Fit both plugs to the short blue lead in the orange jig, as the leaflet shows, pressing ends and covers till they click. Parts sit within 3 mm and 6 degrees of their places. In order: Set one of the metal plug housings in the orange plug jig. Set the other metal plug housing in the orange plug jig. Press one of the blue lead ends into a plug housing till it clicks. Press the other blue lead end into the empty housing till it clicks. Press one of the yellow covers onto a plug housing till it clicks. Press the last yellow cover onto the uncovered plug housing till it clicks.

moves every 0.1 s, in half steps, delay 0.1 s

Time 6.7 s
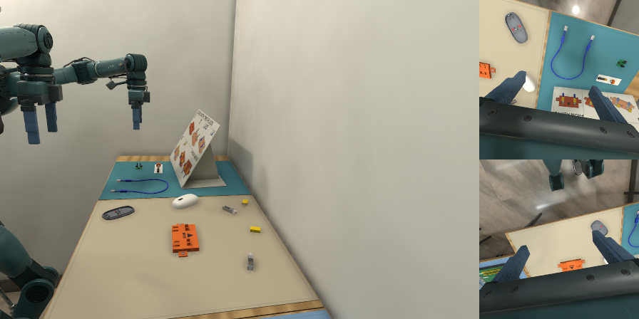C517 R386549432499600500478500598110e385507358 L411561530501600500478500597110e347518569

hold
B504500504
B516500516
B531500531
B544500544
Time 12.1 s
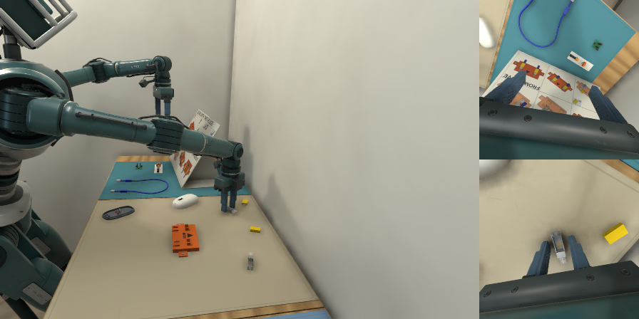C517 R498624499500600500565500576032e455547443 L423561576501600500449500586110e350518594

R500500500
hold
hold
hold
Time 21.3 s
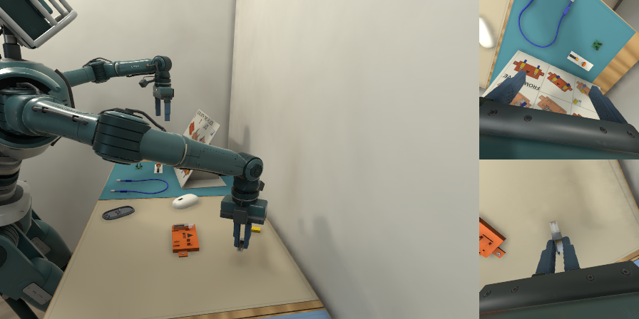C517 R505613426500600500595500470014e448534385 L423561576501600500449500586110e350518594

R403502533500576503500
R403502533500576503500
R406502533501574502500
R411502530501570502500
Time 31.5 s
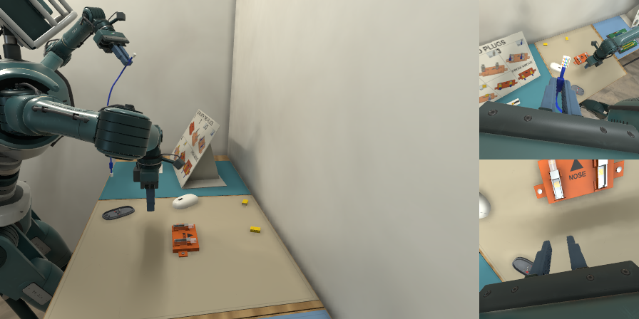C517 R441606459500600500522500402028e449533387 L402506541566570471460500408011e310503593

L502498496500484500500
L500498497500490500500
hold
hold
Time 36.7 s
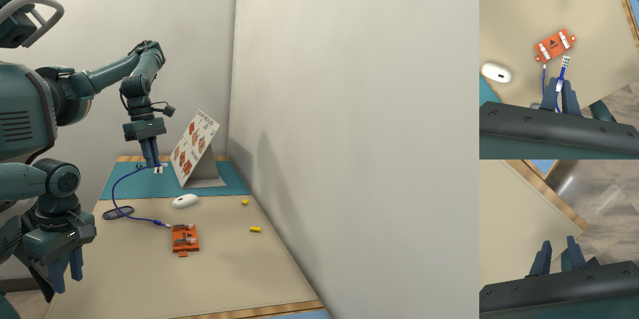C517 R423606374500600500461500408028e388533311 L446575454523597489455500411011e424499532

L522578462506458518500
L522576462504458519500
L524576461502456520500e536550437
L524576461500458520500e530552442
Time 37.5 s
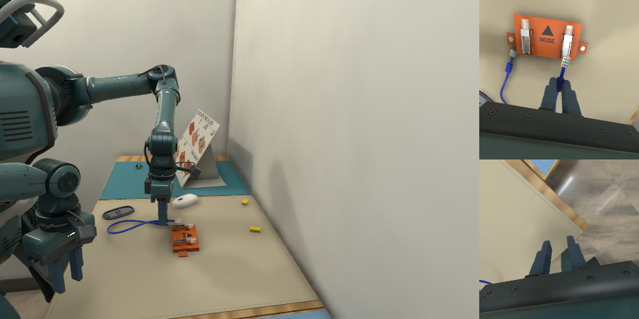C517 R423606374500600500461500408028e388532311 L455608439500600500514500401011e440518504

L505532494500492500500
L502520496
hold
hold
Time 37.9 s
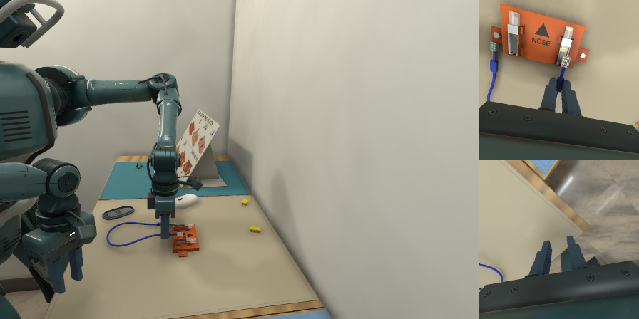C517 R423606374500600500461500408028e388532311 L457616437499600500522500402011e441523500

hold
L500500500
L500502500
L506510505
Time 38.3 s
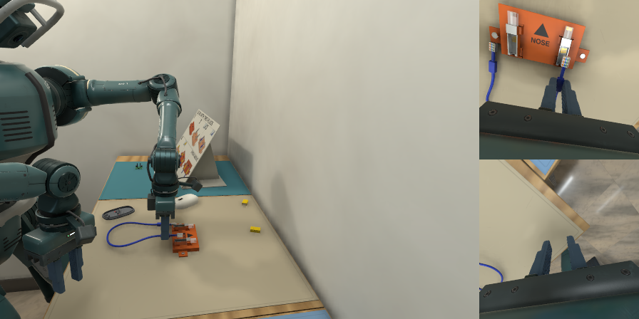C517 R423606374500600500461500408028e388532311 L457616437500600500521500402011e441524500

L510516510
L509516509499498498500
L504512502
L503510500500500500500
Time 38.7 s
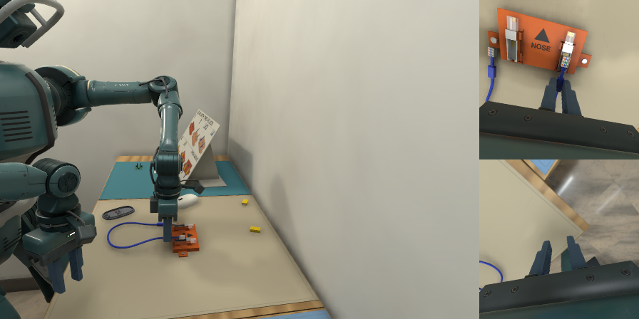C517 R423606374500600500461500408028e388532311 L458619438500600500522500402011e441525501

L506508501
hold
hold
hold
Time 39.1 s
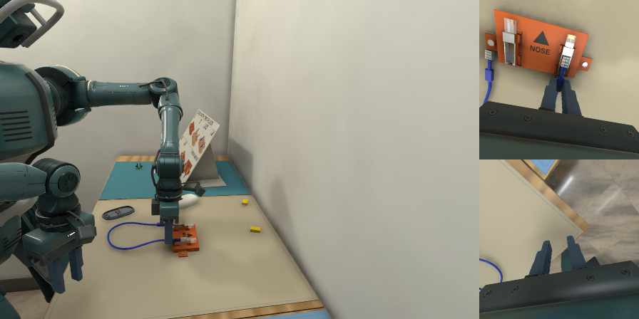C517 R423606374500600500461500408028e388532311 L459620439500600500522500402011e441526501

L500508500
L500514500
L500520500
L500524500
hold
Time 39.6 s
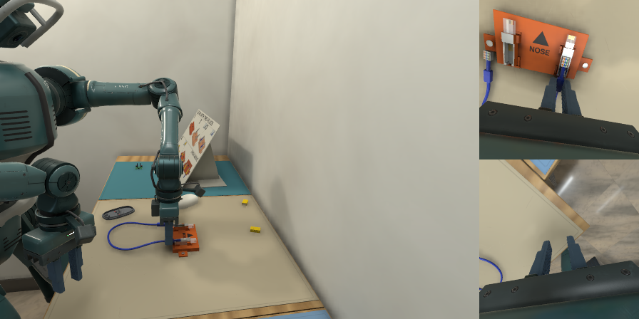C517 R423606374500600500461500408028e388532311 L459621439501600500522500402011e441527500

hold
L500508500
L500502500500500503514
hold
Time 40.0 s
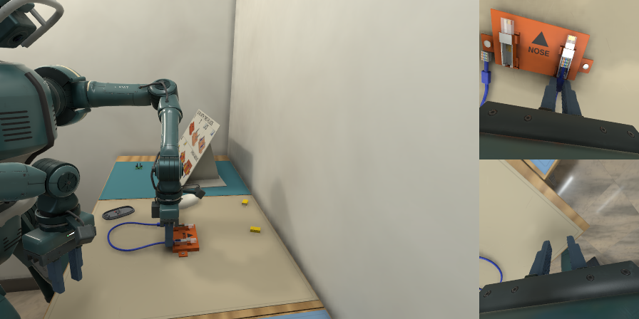C517 R423606374500600500461500408028e388532311 L459622439500600500522500402011e442528500

hold
hold
hold
hold
L500486500
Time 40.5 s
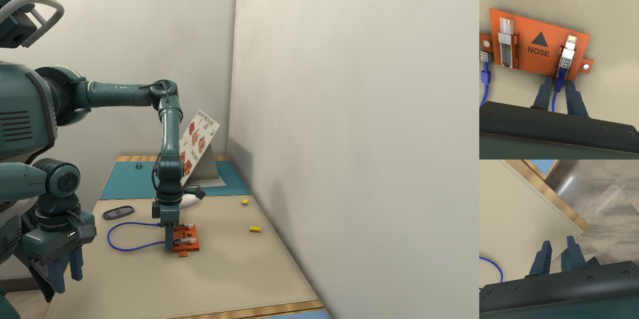C517 R423606374500600500461500408028e388532311 L459623439500600500522500402025e442528500

L498472504500500500505
L491458521500504500500
L480456544500506500500
L469474574499510498500
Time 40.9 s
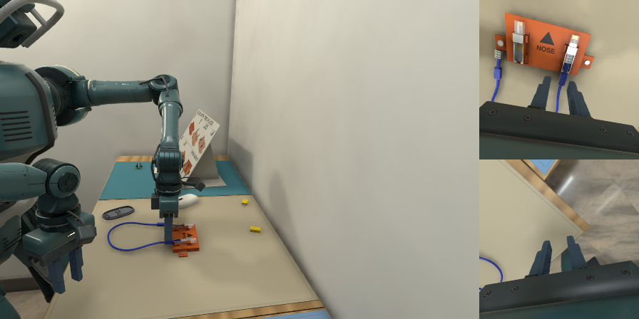C517 R423606374500600500461500408028e388532311 L458616442500600500520500402030e441524503

L460498598500512500500e476472586
L459508601500512500500e471492593
L464508587500512500500e468512589
L473506561e476514562
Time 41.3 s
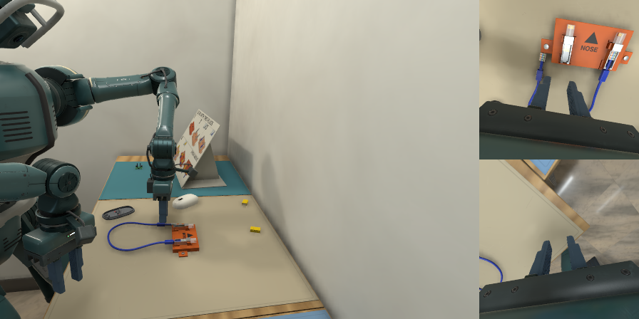C517 R423606374500600500461500408028e388533311 L450615461500600499512499401030e436519521

L484504536503504500500
L493502517
L499500506500502500500
hold
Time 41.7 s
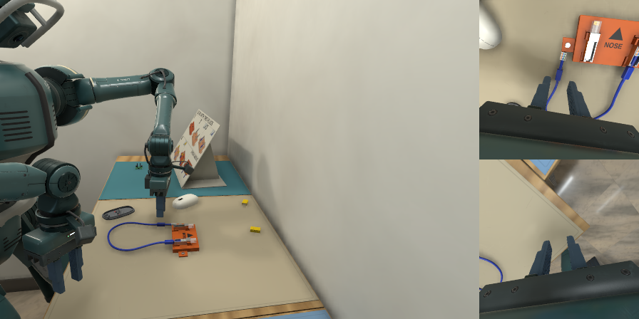C517 R423606374500600500461500408028e388532311 L447616469500600500509500400030e432520531

hold
L500516500e501520504
L500530500500498500500e502542506
L500538500
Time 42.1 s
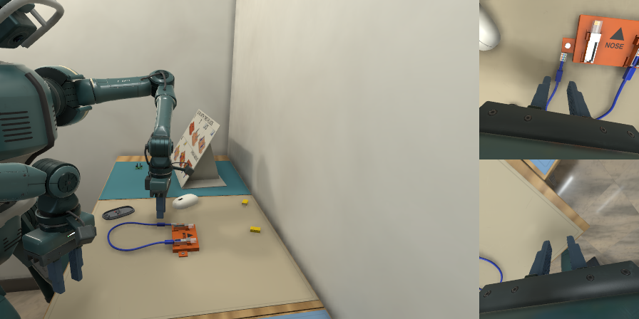C517 R423606374500600500461500408028e388533311 L447618469500600500509500400030e432522531

L499540498
L499536498
L500524500
L500512500
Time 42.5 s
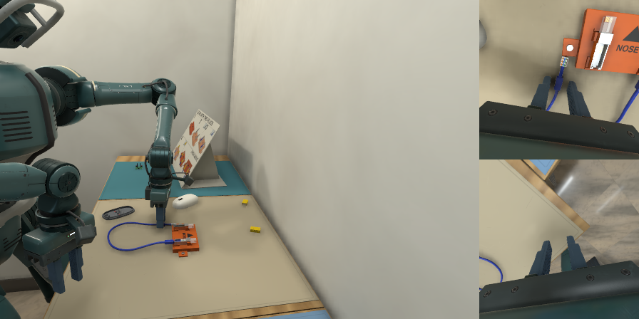C517 R423606374500600500461500408028e388533311 L447625468500600500509500400030e433529531

L500504500
L500502500
L500502500500500500470
hold
hold
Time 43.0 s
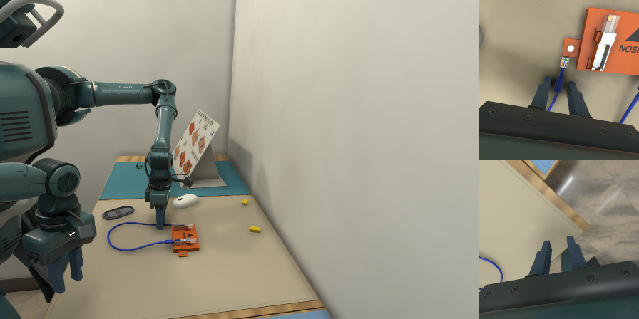C517 R423606374500600500461500408028e388533311 L446626468500600500509500400025e433530530

hold
hold
hold
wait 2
L501492502
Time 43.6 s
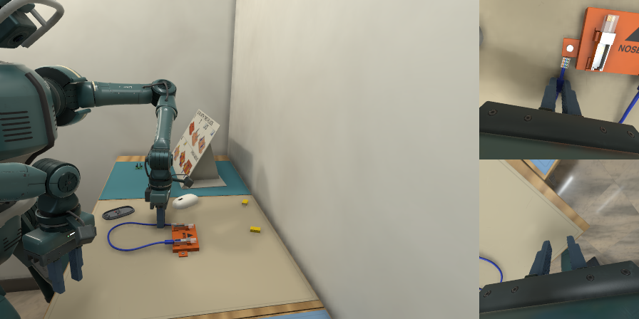C517 R423606374500600500461500408028e388533311 L446626468500600500509500400011e433530530

L503482498
L512466486500498500500
L519456474500494500500
L519458464501488502500
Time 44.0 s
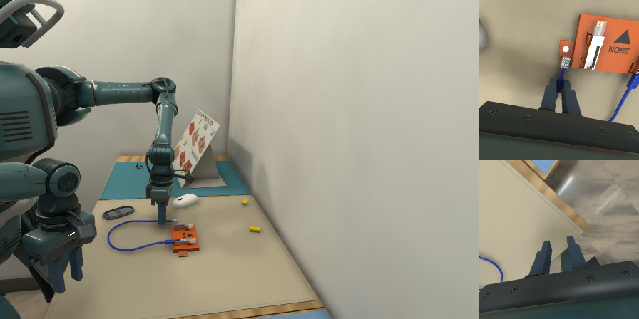C517 R423606374500600500461500408028e388533311 L448621467500600500511500401011e433528530

L518468457500482500500
L521488465500486500500
L522504476500492500500
L515512489
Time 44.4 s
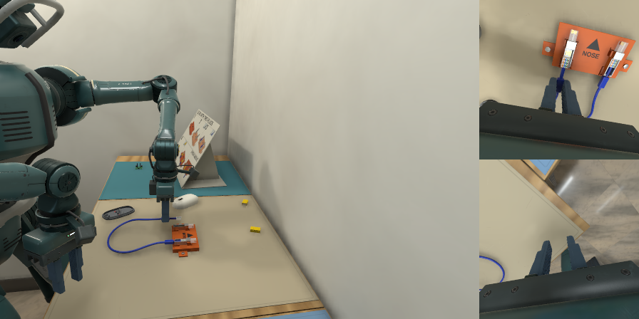C517 R423606374500600500461500408028e388533311 L453616459500600500521500402011e436526524

L506510495
L502506499
hold
hold
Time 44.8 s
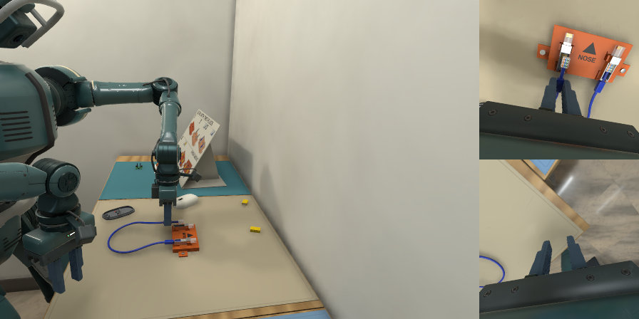C517 R423606374500600500461500408028e388533311 L454618458500600500521500402011e437527522

hold
L498504501500498500500
L500510503e500496497
L500512503e503500493
L500510500
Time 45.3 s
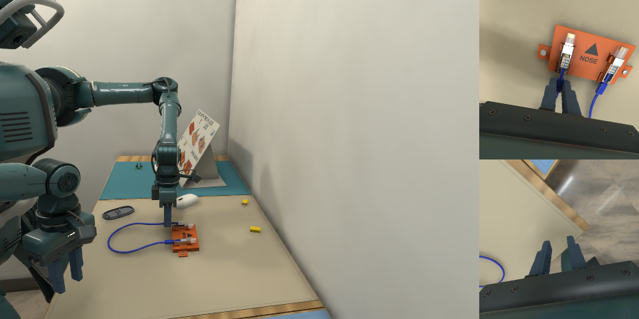C517 R423606374500600500461500408028e388533311 L454619458500600500522500402011e437527522

L503508500
L506510501
hold
hold
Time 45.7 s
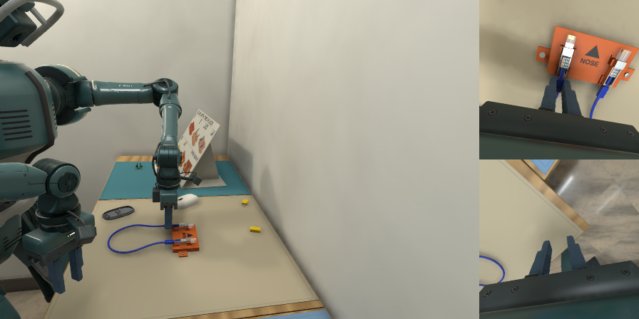C517 R423606374500600500461500408028e388532311 L455621458500600500522500402011e437528521

hold
L500508500
L500516500
L500520500
L500524500
hold
